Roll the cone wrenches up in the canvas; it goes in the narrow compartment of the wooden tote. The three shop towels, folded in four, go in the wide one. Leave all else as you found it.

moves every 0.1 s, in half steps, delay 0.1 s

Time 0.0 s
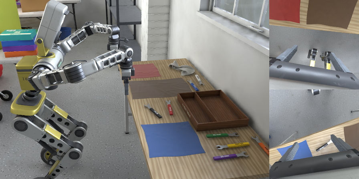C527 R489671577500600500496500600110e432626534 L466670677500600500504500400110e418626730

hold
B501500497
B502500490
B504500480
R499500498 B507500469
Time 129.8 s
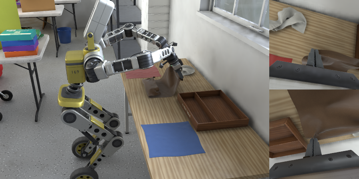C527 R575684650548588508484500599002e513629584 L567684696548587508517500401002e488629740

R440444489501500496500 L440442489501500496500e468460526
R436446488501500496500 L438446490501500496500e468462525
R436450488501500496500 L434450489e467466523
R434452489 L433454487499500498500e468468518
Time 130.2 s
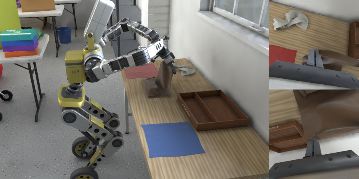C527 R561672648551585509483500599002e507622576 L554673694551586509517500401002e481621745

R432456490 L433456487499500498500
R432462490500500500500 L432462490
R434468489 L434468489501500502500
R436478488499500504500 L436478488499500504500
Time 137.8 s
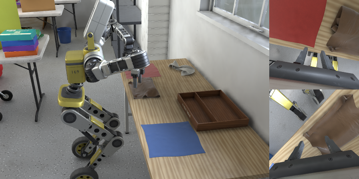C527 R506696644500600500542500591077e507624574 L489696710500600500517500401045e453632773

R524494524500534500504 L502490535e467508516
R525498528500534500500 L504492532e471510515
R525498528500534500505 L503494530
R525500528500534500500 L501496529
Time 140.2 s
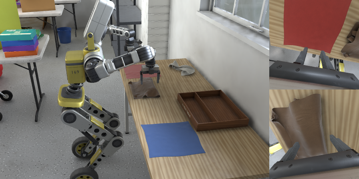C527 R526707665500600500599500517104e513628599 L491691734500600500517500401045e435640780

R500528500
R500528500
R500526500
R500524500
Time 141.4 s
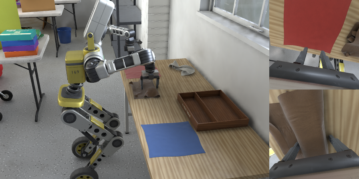C527 R526715665500600500599500517098e515632600 L491691734500600500517500401045e435640780

hold
R502500499500500500493
hold
hold
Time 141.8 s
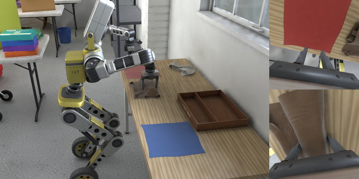C527 R526715665500600500599500517085e515632600 L491691734500600500517500401045e435640780

R500500500500500500494
hold
hold
hold
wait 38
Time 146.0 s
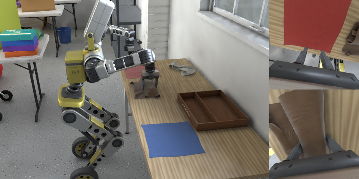C527 R526715665499600500599501517079e515632600 L491691734500600500517500401045e435640780

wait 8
R500500500499500498492
hold
hold
hold
R500500500500500500494
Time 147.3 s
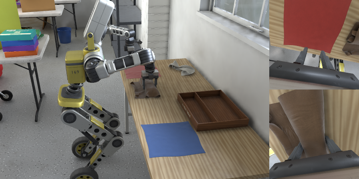C527 R526715665500600500599500517071e515632600 L491691734500600500517500401045e435640780

hold
R500500500500500500493
hold
R500500500500500500490
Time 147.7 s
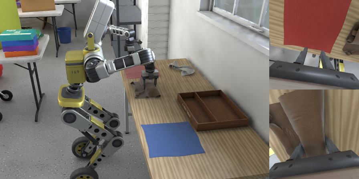C527 R526715665500600500599500517065e515632600 L491691734500600500517500401045e435640780

hold
hold
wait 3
R500494500
R500488500
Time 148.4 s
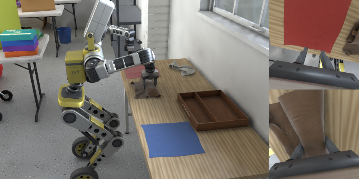C527 R526715665500600499599500517065e515631600 L491691734500600500517500401045e435640780

R500482500
R502478499
R504472499
R506468498502502499490
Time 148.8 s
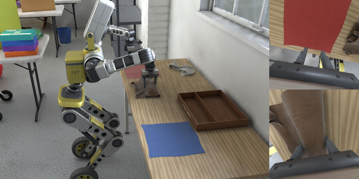C527 R526711665500600500599500517063e514630599 L491691734500600500517500401045e435640780

R505464496502500499490
R506462494500500500490
R509460495
R511456495
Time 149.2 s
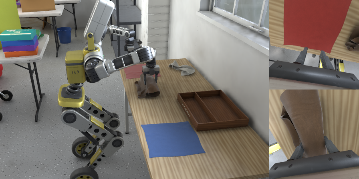C527 R527704664500600500599500516063e513627597 L491691734500600500517500401045e435640780

R510456493e491476490
R513458488
R518462484
R521462481
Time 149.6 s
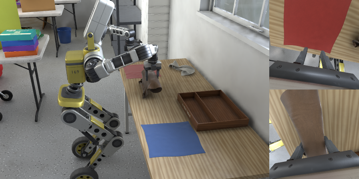C527 R530695662500600500599500516063e511623594 L491691734500600500517500401045e435640780

R525462478
R525460478
R526460477
R526460477
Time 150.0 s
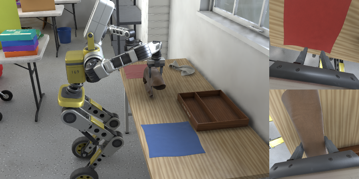C527 R536688657500600500599500516063e510621590 L491691734500600500517500401045e435640780

R526462477
R525464478
R514476485
R505488496
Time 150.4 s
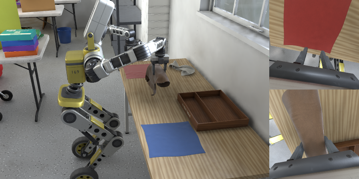C527 R541681653500600500599500516063e509620588 L491691734500600500517500401045e435640780

hold
hold
hold
hold
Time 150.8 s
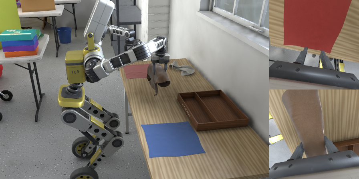C527 R541681653500600500599500516063e509620588 L491691734500600500517500401045e435640780

hold
hold
hold
hold
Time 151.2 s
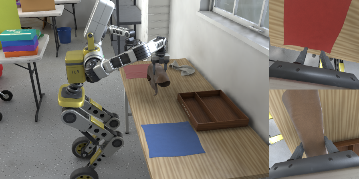C527 R541681653500600500599500516063e509620588 L491691734500600500517500401045e435640780

hold
hold
hold
hold
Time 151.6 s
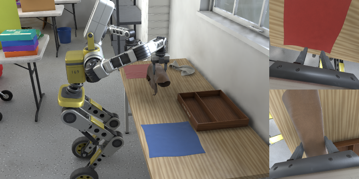C527 R541681653500600500599500516063e509620588 L491691734500600500517500401045e435640780

hold
hold
hold
hold
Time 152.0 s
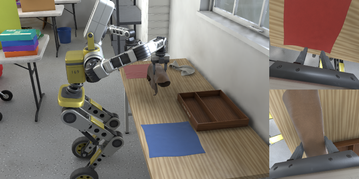C527 R541681653500600500599500516063e509620588 L491691734500600500517500401045e435640780

hold
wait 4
B501500501
B503500502
B505500504
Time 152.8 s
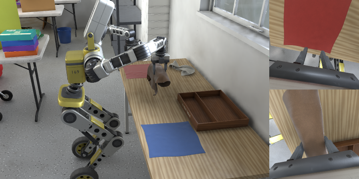C527 R541681653500600500599500517063e510620588 L491691735500600500517500401045e436640781

B506500505
B507500506
B508500507
B509500508
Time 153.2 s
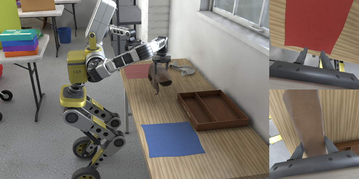C527 R544681656500600500598500518063e514620590 L492691736500600500519500402045e436640781

B510500508
B510500508
B510500508
B510500509
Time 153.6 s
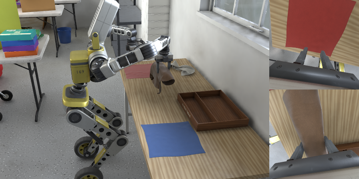C527 R548681659500600500598500521063e520620593 L495691739500600500521500402045e437640782

B510500508
B509500507
B508500506
B507500506
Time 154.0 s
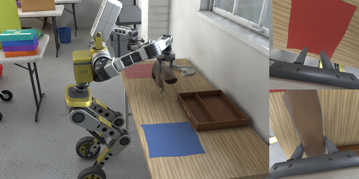C527 R552681663500600500597500523063e525620596 L496691741500600500523500403045e438640783

B506500505
B504500503
B502500502
hold
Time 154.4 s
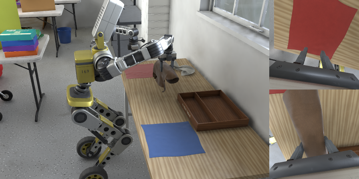C527 R553681665500600500597500524063e527620598 L497691742500600500524500403045e439640784

B501500501
B503500502
B506500504
B507500506
